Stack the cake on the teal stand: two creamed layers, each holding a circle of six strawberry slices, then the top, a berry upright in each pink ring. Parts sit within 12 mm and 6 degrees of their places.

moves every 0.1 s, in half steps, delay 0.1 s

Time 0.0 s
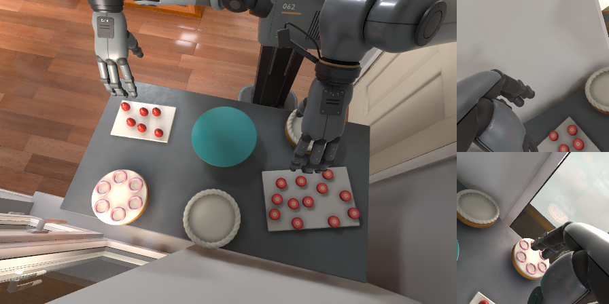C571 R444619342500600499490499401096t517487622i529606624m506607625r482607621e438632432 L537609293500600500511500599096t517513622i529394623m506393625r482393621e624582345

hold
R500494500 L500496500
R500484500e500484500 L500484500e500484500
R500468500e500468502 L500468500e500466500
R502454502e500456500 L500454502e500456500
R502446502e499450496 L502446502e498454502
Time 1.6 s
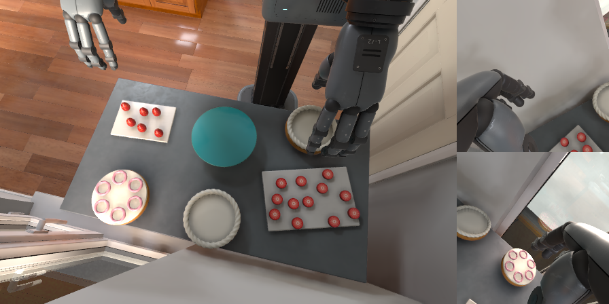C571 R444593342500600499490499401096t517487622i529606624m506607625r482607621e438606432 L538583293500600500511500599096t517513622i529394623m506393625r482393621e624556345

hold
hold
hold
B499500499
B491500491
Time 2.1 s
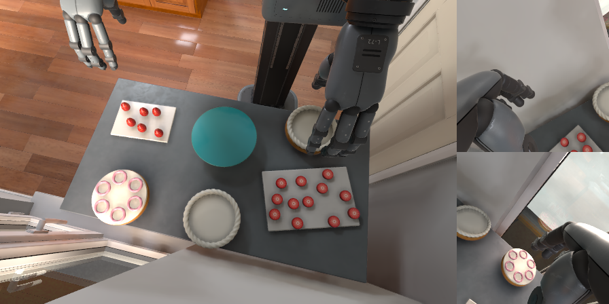C571 R443593342500600499490499401096t517487622i529606624m506607625r482607621e438606432 L537583293500600500511500599096t517513622i529394623m506393625r482393621e623556345

B477500477
R499498510 L499496508 B462501461
B451502449
R499494522 L497490523 B444503442
L500492514 B442503441
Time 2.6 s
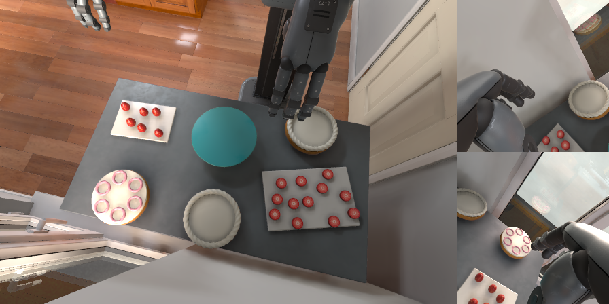C571 R435593382500600500476500403096t517487622i529606623m506607625r482607621e443606472 L520583320500600500525500597096t517513622i529394623m506393625r482393621e613556359

B444503445
B450503453
R503500492 B462502464
B475501478
R499502490 L499504490 B489501492
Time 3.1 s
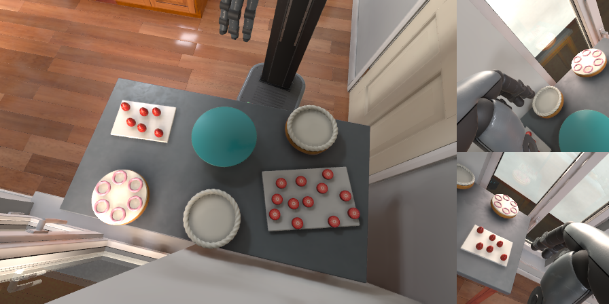C571 R433593430499600499460499408096t517487622i529606623m506607625r482607621e455607516 L507582354500600499541501591096t517513622i529394623m506393625r482393621e604556376

R498502484 L500506486
hold
hold
hold
hold
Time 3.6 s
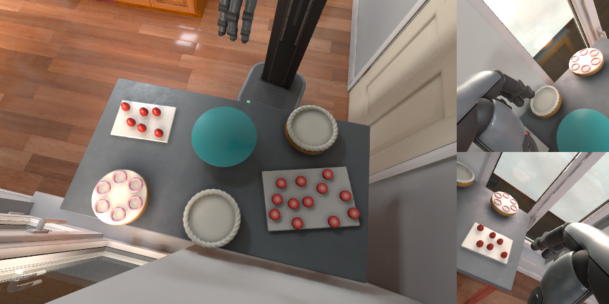C571 R433593427500600500460500408096t517487622i529606623m506607625r482607621e455606515 L507584352500600500541500591096t517513622i529394623m506393625r482393621e605556376

hold
hold
R501502496
hold
R500498502 B500500500
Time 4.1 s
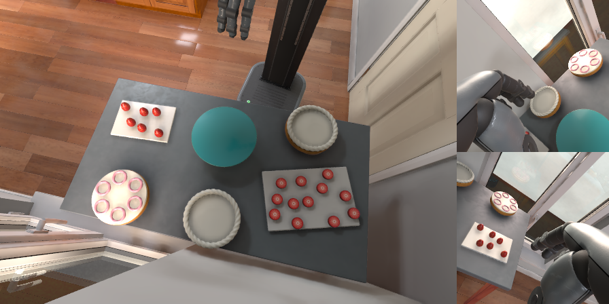C571 R433593428500600500460499408096t517487622i529606623m506607625r482607621e455606516 L507583353500600500541500591096t517513622i529394623m506393625r482393621e605556376

Re497512490
Re493524479
Re490530469
Re489530465
R503502495t500502501i500498501m500498500r500498500e491528465 L502500500t500498501i500502501m500502500r500502500
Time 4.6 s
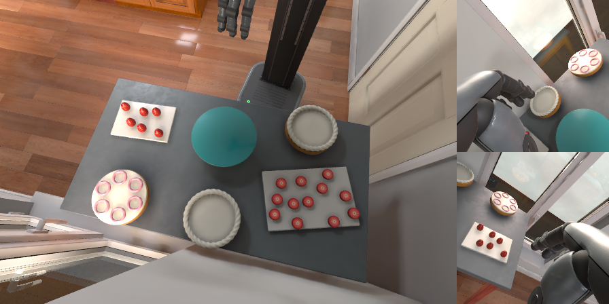C571 R433593428500600499460499408096t517487622i529606623m506607625r482607621e453612510 L507583353500600500541500591096t517513622i529394623m506393625r482393621e605556376

R524510483501506496500t500507502i499493501m500492500r501492500e494522471 L522514495505490503500t500493502i499507501m500508500r501508500
R550524465505514491500t500511501i499489501m500488500r501488500e493504477 L545534488511478507500t500489501i499511501m500512500r501512500
R570534448507520489500t500510501i499488500m500488500r501488500e494484489 L560546482515472508500t500490501i499512500m500512500r501512500
R578538439508522487500t500512500i499488500m500488500r501488500 L564550479515470508500t500488500i499512500m500512500r501512500
R580538439508522485500t500502500i500499500m500499500r501494500 L562548481515470506500t500498500i500501500m500501500r501506500
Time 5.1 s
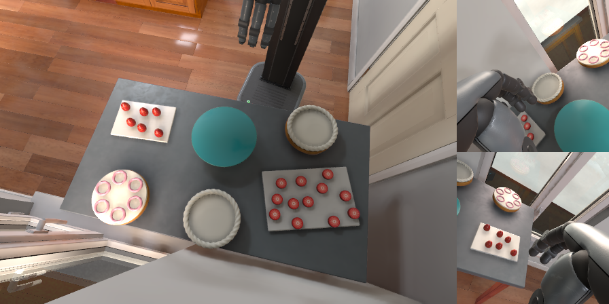C571 R447600418508600504448507415076t517500624i528591625m506593625r483592621e451611505 L518592350493599509523493597075t517500624i528409625m506407625r483408621e616559372

R579542441506522485500t500507501i500497501m500498500r500495500 L560550484517470506500t500493500i500503500m500502500r500505500
R577542441506524485500t500503500i500497500m500496500 L559548486515470508500t500497500i500503500m500504500
R578540439506524485500t500503500i500498500m500498500 L560548484515470508500t500497500i500502500m500502500
R573536444506522485500t500504500i500498500m500499500 L558544484515472506500t500494500i500504500m500503500
R564532451504520487500t500501500i500499500m500498500e492468453 L552540485513476504500t499500500i500501500m500501500
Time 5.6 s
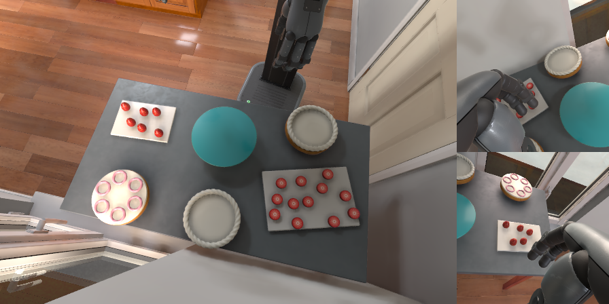C571 R468611402523597508433522429067t517505624i527588625m506590625r484587621e449591499 L534605346482596520496479598066t517494624i527412625m506411625r484412621e630566370

R562532451504518487500i500499500m500498500e483520424 L549540487513476504500t500496500i500503500m500502500
R567538446504520485500t500498500i500502500m500500499e485544403 L551544487515474506500t500501500i500499500
R574542439506522485500t500503500i500499500m500499500 L556550484515472508500
R582542438508522485500t500499500i500500499e502536395 L560552482515470508500i500499500
R583542440508522487500t500500499i500500499e509518406 L562552483515470508500
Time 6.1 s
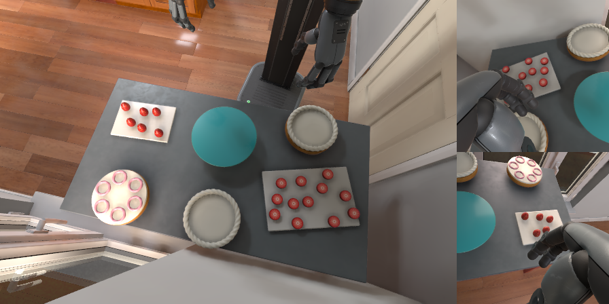C571 R488622387537593508424535445064t517507624i527587625m506588624r484587621e447600473 L548618342470592526473466590064t517493624i527413625m506413625r484412621e644572372

R579546443506524487500t500504500i500498500m500497500e515512415 L561552486515470508500
R575550445506524485500t500500499i500499500m500499500e518506425 L559552486515470506500
R573550446506524485500t500499500i500499500m500501500e526514422 L555554486515470506500
R573552444506524485500m500501500e532528423 L557556486515470508500
R575552443506524485500e537536428 L557556486515470508500
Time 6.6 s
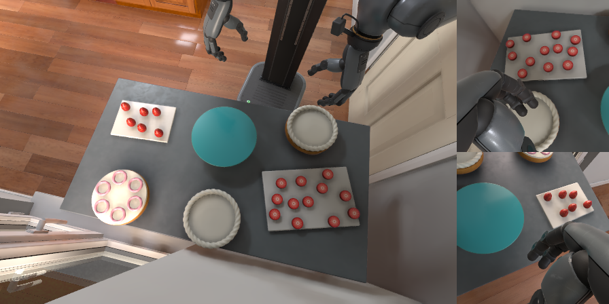C571 R507634373549587505420547464063t517507623i527586624m506587625r484587621e451602454 L562631338457586528454452575064t517493624i527413625m506413625r484412621e654577375

R575552443506524485500e541532432 L557556486515470508500
R575554445506524485500 L557556488515470508500
R575552445506522485500 L557554488515470508500
R575552445506522485500 L557556486515470506500
R573552446506524485500 L555556486515470506500
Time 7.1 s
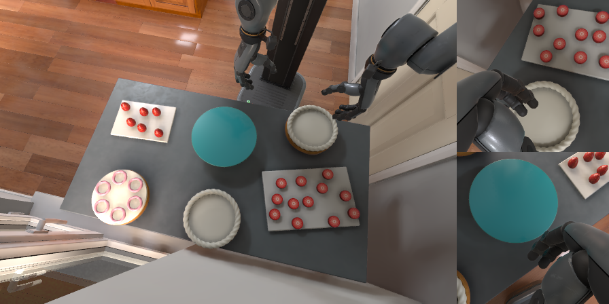C571 R528648357562579499422561485064t517506624i527586624m506587625r484587621e464611435 L577646334442578526440439552064t517493624i527413625m506413625r484412621e665581381

R575552445506524485500 L555556486515470508500
R573552446506524485500 L555556488515470508500
R573554446506524485500 L555558490515470508500
R566552453506522487500 L551556491513472508500
R550548465505518489500 L539554493511476507500
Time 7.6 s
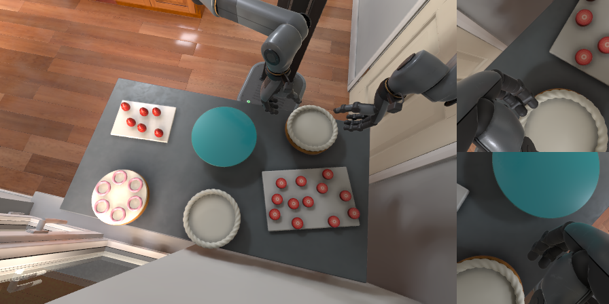C571 R551664341571569489431572508064t517506624i527586624m506587625r484587621e485621420 L593663330429569517435427521064t517493624i527413625m506413625r484412621e672586387

R529538476501512492500 L527542494508482503500
R511520488499506496500 L510522499504492501500
hold
L498498502
hold
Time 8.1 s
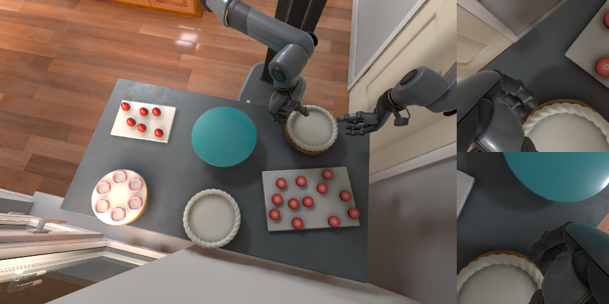C571 R555669337573567486434574513064t517506624i527586624m506587625r484587621e489623418 L596669329427567514434426513064t517493624i527413625m506413625r484412621e672587387

hold
R500524498 L500524500
R497550496 L498550500e490510487
R497566496 L498566500
R500570498 L500568500500498500500
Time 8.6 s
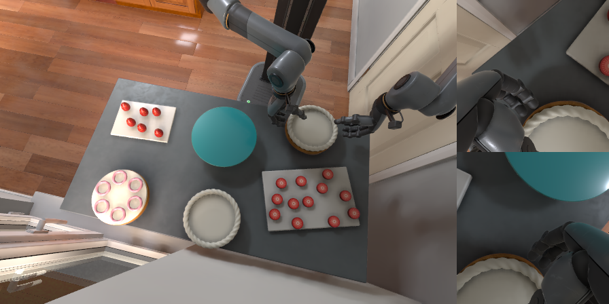C571 R555676337573567486434574513064t517506624i527586624m506587625r484587621e490625419 L596676329427567515435426513064t517493624i527413625m506413625r484412621e671589385

R500560500 L500562502
R502546502 L500548502
R504530501500500500500 L498530502
R502518500 L496516503
R502506500 L496506501
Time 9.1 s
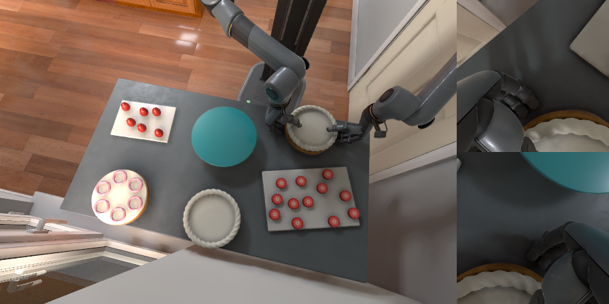C571 R555689336573567486434574513063t517506624i527586624m506586624r484587621e494631420 L596689329427567514434426512063t517493624i527413625m506414625r484412621e668595382

hold
Rm500502500
Rm500503500
R504504499t500503500i500496500m500498500r500497500 Lt500498500i500503500m500502500r500503500
R510502497t500505500i499494500m500495500r500495500 L490502501t500496500i500505500m500505500r500505500
R518502496t500505500 L482500502
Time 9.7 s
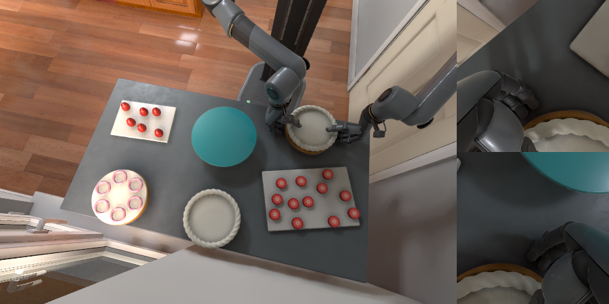C571 R556689336573567486434574513059t517508624i527583624m506583624r484585621e495631420 L595689330427567514434426513059t517492624i527416625m506416624r484415621e668595381

R520500495t500505500i499495500m500495500r500495500 L478498503t500496500i500505500m500505500r500505500
R518500498t500504500i499495500m500495500r500495500 L482500504500500500500t500496500i500505500m500505500r500505500
R514502498t500504500i500495500r500495500 L486500504t500496500i500505500m500505500r500505500
R508502499t500504500i500499500m500496500r500495500 L490500503t500496500i500505500m500505500r500505500
R504500499t500504500i500501500m500496500r500495500 L494500501t500496500i500499500m500505500r500499500
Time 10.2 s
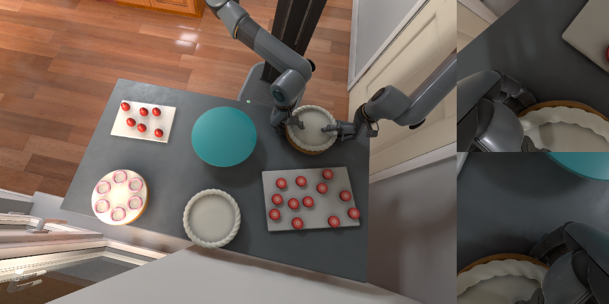C571 R560690335573567486434574513047t517514624i526577624m506577624r485579621e498631419 L591690330427567514434426512048t517487624i526422625m506423625r485421621e667596380

Rt500504500m500496500r500500499 Lt500496500i500499500m500505500r500498500
Rt500504500m500496500r500501500 Lt500496500m500501500
Rt500504500m500501500r500502500 Lt500496500m500499500
Rt500504500m500501500 Lt500495500
Rt500504500
Rt500504500 Lt500496500
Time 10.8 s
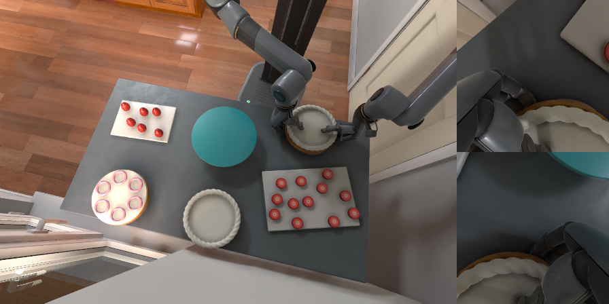C571 R560690335573567486434574513041t517520624i526579624m506575625r485579621e498631419 L590690330427567514434426512041t517480624i526421625m506424625r484420621e666596380

Rt500502499i500498500m500498499r500499500 Lt500496500
R500494502t500505499i500496500m500497499r500498500 L500494500t500501500
R500474500t500505499i500495500 L500474500t500497499i500503500m500503499r500501500
R498450500m500497500 L498448500t500494498i500506499m500504499
R486426500t500505500i500496500m500496500r500498500 L486424498500502500500t500493498i500505499
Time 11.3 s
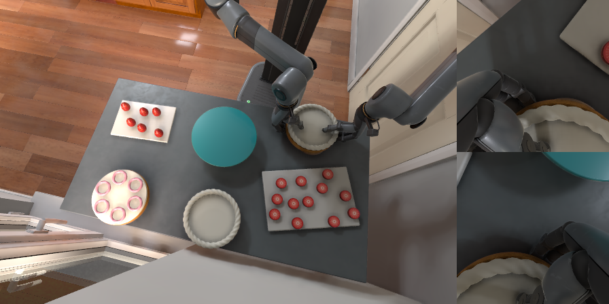C571 R560685335573567486435574513036t517523623i526577625m506574624r485578621e497629418 L590684330427567514434426512036t517476623i526422625m506425625r484420621e667594381

R467414498500502500500t501505499 L467414496r500501500
R437428497500504500500t501506499m500496499e456468504 L436428493500502500500i500503500
R410452494t501506499i500496500m500496499r500498499 L410452488500504498500m500503499r500501500
R396472490502502500500r500498499 L393472484500504498500t501497500r500501500e431502451
R391484489502502500500 L389484485500504500500
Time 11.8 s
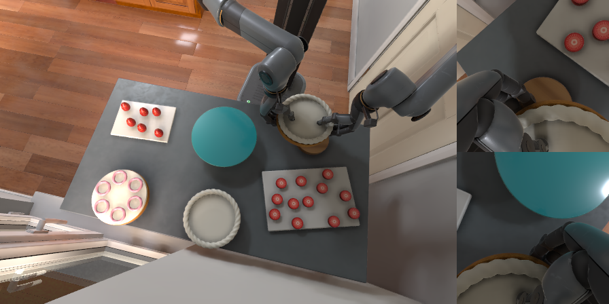C571 R542668334573567484435575514033t517525623i526575625m506572625r485576621e485623421 L572668328428567516434426514033t517474622i526423625m506426625r485421621e658591374

R392488491500504502500 L391488487
R396490492 L393490488500502500500
R394492492500502502500 L391492489500504498500
R392496493500504500500e472482514 L391494487
R392498491 L389498487498502500500
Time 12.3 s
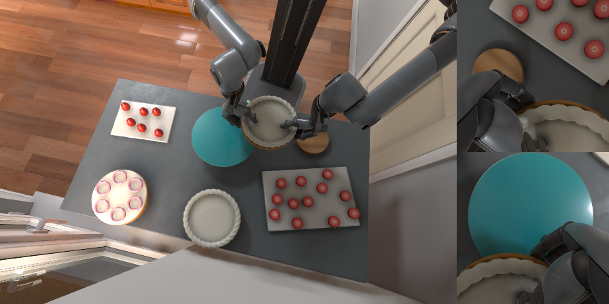C571 R512666331572566482436575516032t517525623i526575625m506572625r485576621e476620426 L542666324428567519435426516033t517473623i526423625m506426625r485421621e634595364

R392500491500504502500 L391500487498502500500t500498500i500504500r500501500
R398500492 L395500488498502500500
R406502493500502502500 L404504489498502500500
R427512496 L426512492498502500500r500501500
R453518496500502502500 L451518495
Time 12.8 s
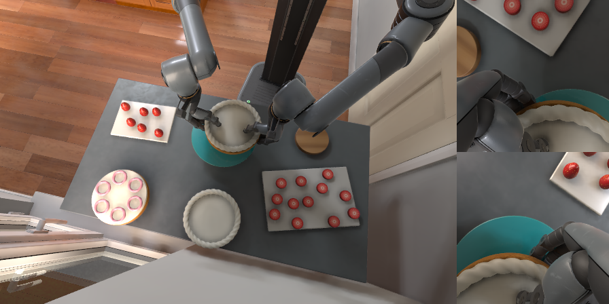C571 R485668329572566480436575518032t517525623i526575625m506572625r485576621e474617426 L515668321429567521435426518033t517474623i526423625m506426624r485422621e607601364

R479512497 L477512497t500497499i500503499r500501500
Lr500501500
hold
hold
R500500502
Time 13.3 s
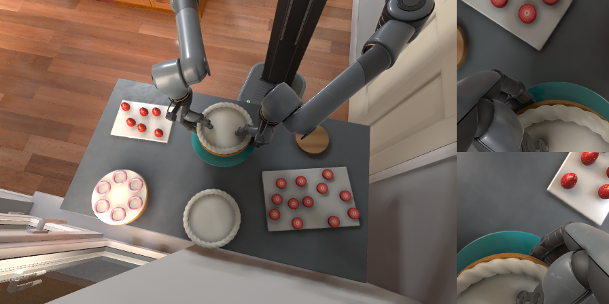C571 R483669328572567480436574518032t517525623i526575625m506572625r485576621e475617425 L513669321428567520436426518032t517474623i526424624m506426624r485423621e603602365

hold
R500500502 Lr500502499
hold
Lt500497500i500503500m500503500
hold
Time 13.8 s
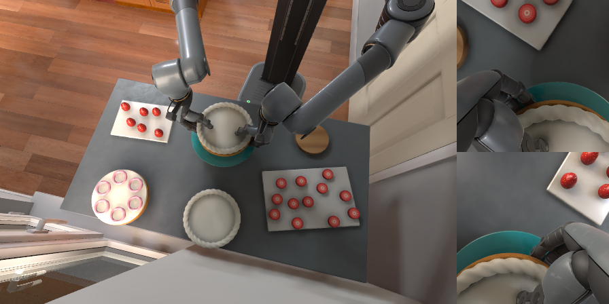C571 R483669329572567480436574518032t517525623i526575625m506572625r485576621e474617426 L513669321428567520436426518032t517474623i526424624m506427625r485424621e603602365

hold
Lt500496499i500504500m500503499
R500506500 L500506500
R500516500 L500516500
R498522502 L498522502
R498522502 L498522502
R500516500 L500516500500500498500
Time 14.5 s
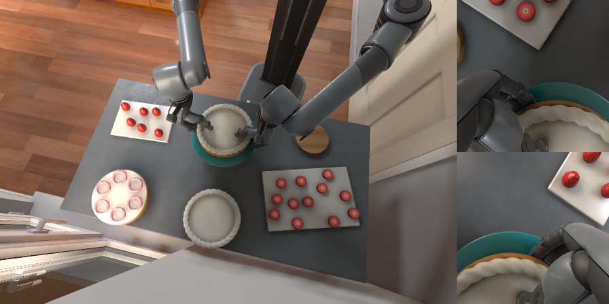C571 R482673329572567480436574518032t517525623i526575625m506572625r485576621e475618426 L512673321428567520436426518031t517473623i526424624m506427625r485424620e602605365

hold
hold
hold
hold
L500498502
R502496502
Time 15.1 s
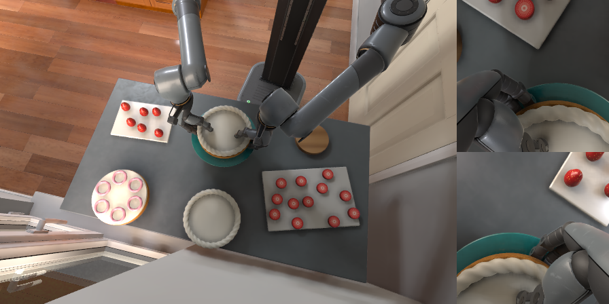C571 R482675328572567480436574518032t517525623i526575625m506572625r485576620e476619425 L512675321429567520435426518031t517473623i526424624m506427625r485424620e602605365

L500498502
hold
R500498500
hold
Rt500502500
R498496500t500501500i500499500m500499500 L500498502
R496492503t500499500i500501500m500501500r500501500
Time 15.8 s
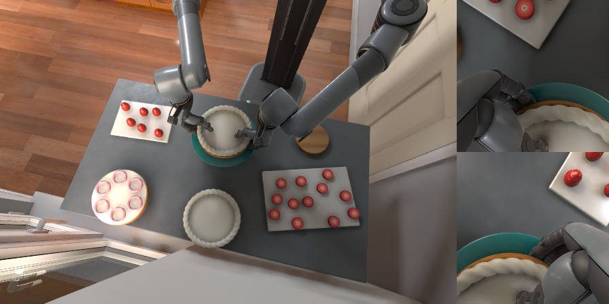C571 R482674328572567480436574518032t517525623i526575625m506572625r485576620e476618425 L512674321428567520435426518031t517474623i526424625m506427625r485424620e602605365

R491492505t500499500i500502500m500502500r500502500
R485494506t500498500i500502500m500502500r500503500 Lt501495500m500503499r500500501
R484498504t500497500i500502500m500502500r500503500
R486500504t500495500i500504500m500503500r500504500
R488500504i500504500m500502499 Lr500502500
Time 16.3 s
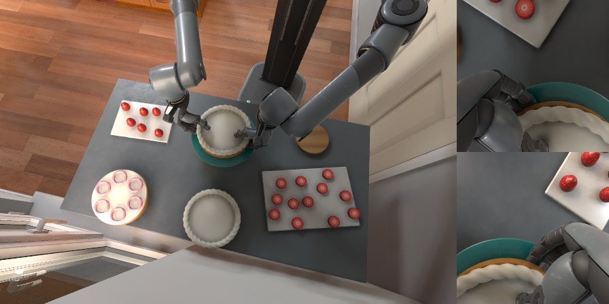C571 R479674329571567480436574518040t517522623i526579625m506578626r484580621e475618426 L512674321428567520436426518032t517474623i526425625m506427624r485424621e602605365

R490500503i500502500m500501499r500501500
R492498503t500498500i500499500r500498500 Lt501496499i500504499m500504499
R491498505t500497500i500497500r500496500 Li500503500r500502499
Rr500497500
hold
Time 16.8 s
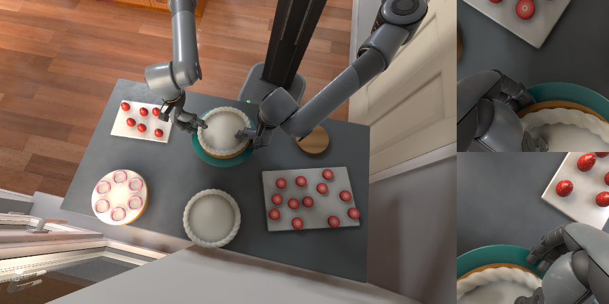C571 R477673330571567480435574518045t517518623i526579625m506579625r485578621e474618427 L512674321429567520435426518028t517472623i526427624m506429624r485426621e602605365

Rt500498501m500499500 Lt500495499
hold
Rt500499500 Lt500496500r500500501
R504498499 L502496500t500499500i500501500m500501500r500500501
R508498497 L506494499t500501500i500499500m500499500r500499500
L510494497t500502500i500498500m500499500
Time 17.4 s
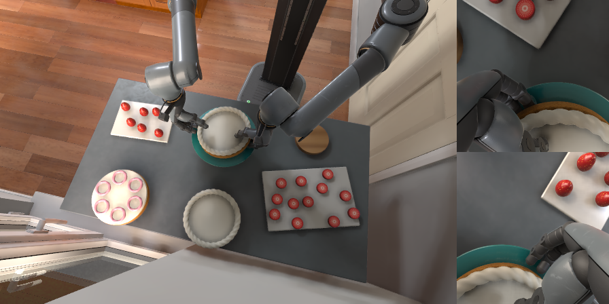C571 R477673330571567480435574518046t517516623i526578625m506578625r485578621e474618426 L513674321429567520435426518029t517473623i526427625m506428625r485425621e602605365

L516496496t500502500i500497500m500498500r500498499
L516498496t500503500i500497500m500498500r500497500
L514498498t500504500i500496500m500496500r500496500
L510500499i500498500m500497499
L510500497m500498499r500499500
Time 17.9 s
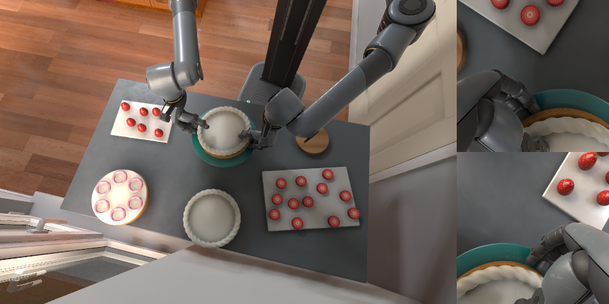C571 R478673330571567480435574518046t517516623i526578625m506578625r485578621e474618426 L516674320429567520435426518038t517477623i526422625m506422625r485421621e606604364

R498498502 L510500499t501502500i500501500r500502500
R494496503 L510496499t500504500m500501500r500503500
R490486503 L510484497t500505500
R488472504 L512468496r500501500
R490452503e488476500 L510450499
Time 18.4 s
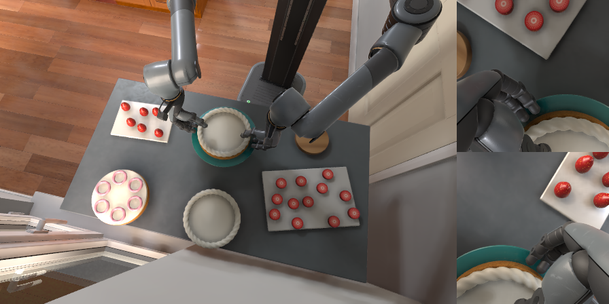C571 R476671330571567480435574518046t517516623i526578625m506578625r485578621e474617427 L519671319429567520435426518042t517481623i526423625m506423624r485423621e608603364

R494438503500502500500e484468504 L506438501
R499444506500510500500 L503444510500492500500t500501500
R501460510500518500500 L503458522502482500500
R502478516500524498500 L502474532500474500500
R503488520500528498500 L503486538500472500500
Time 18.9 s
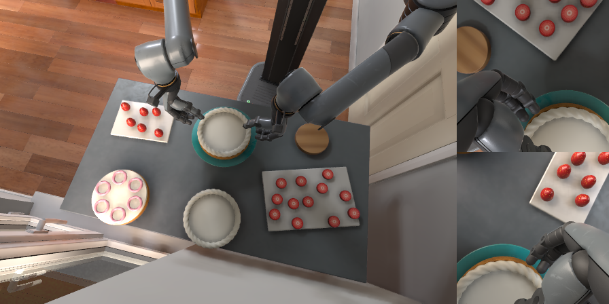C571 R475658332568567471438574526046t517516623i526578625m506578625r485578621e467613431 L520657323427567511434426510043t517483623i526423625m506423624r485423621e614594363

R503494524500530500500 L504496542500470500500
R505496524502530500500 L504498542500470500500
R505498524502532500500 L504498542500470500500e514476502
R503498522500528500500 L503500538500472500500
R502498514500516500500 L501500524502482500500
